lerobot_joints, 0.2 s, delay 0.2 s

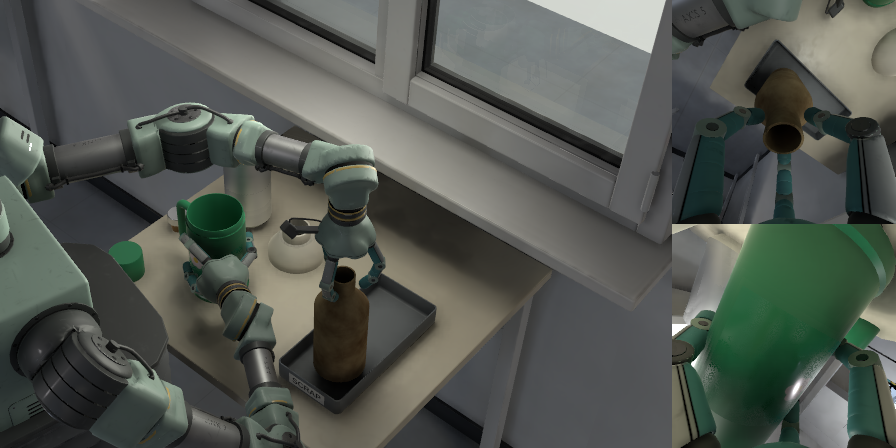R joints 38 18 -69 98 -115 21 55, 445 175 96, 22 96 -18, -97 22 -1, 102, tips 0 -83 143, 30 37 148, -31 34 146. L joints 93 -13 -82 55 -134 121 110, 528 -134 227, -1 0 -100, 10 99 0, 51, tips 0 35 146, 29 -17 146, -29 -16 147. Torso joints 285. Base. Camera -228 -1083 1509, 44 57 -69, 80 -59 3
{"right_j1.pos": 37.9, "right_j2.pos": 17.9, "right_j3.pos": -69.3, "right_j4.pos": 98.1, "right_j5.pos": -114.7, "right_j6.pos": 20.7, "right_j7.pos": 54.8, "right_grip.pos": 72, "right_thumb_x.pos": 0.0, "right_thumb_y.pos": -83.4, "right_thumb_z.pos": 142.8, "right_index_x.pos": 30.4, "right_index_y.pos": 36.6, "right_index_z.pos": 147.8, "right_middle_x.pos": -31.2, "right_middle_y.pos": 34.1, "right_middle_z.pos": 146.5, "left_j1.pos": 92.7, "left_j2.pos": -12.5, "left_j3.pos": -81.9, "left_j4.pos": 54.5, "left_j5.pos": -133.6, "left_j6.pos": 121.0, "left_j7.pos": 109.7, "left_grip.pos": 36, "left_thumb_x.pos": 0.0, "left_thumb_y.pos": 34.6, "left_thumb_z.pos": 146.2, "left_index_x.pos": 28.6, "left_index_y.pos": -16.9, "left_index_z.pos": 146.3, "left_middle_x.pos": -28.9, "left_middle_y.pos": -16.2, "left_middle_z.pos": 146.5, "t1.pos": 284.8, "forward.pos": 0.0, "left.pos": 0.0, "turn_left.pos": 0.0}

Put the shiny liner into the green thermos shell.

{"right_j1.pos": 37.7, "right_j2.pos": 18.0, "right_j3.pos": -69.6, "right_j4.pos": 97.7, "right_j5.pos": -113.3, "right_j6.pos": 20.0, "right_j7.pos": 54.2, "right_grip.pos": 61, "right_thumb_x.pos": -3.0, "right_thumb_y.pos": -29.2, "right_thumb_z.pos": 147.8, "right_index_x.pos": 29.4, "right_index_y.pos": -7.5, "right_index_z.pos": 141.8, "right_middle_x.pos": -10.2, "right_middle_y.pos": -11.8, "right_middle_z.pos": 130.5, "left_j1.pos": 100.1, "left_j2.pos": -8.0, "left_j3.pos": -81.5, "left_j4.pos": 56.0, "left_j5.pos": -130.5, "left_j6.pos": 126.9, "left_j7.pos": 104.2, "left_grip.pos": 39, "left_thumb_x.pos": 0.0, "left_thumb_y.pos": 36.2, "left_thumb_z.pos": 146.1, "left_index_x.pos": 32.3, "left_index_y.pos": -18.5, "left_index_z.pos": 146.3, "left_middle_x.pos": -30.9, "left_middle_y.pos": -17.3, "left_middle_z.pos": 146.4, "t1.pos": 284.4, "forward.pos": -0.1, "left.pos": -0.1, "turn_left.pos": 0.0}
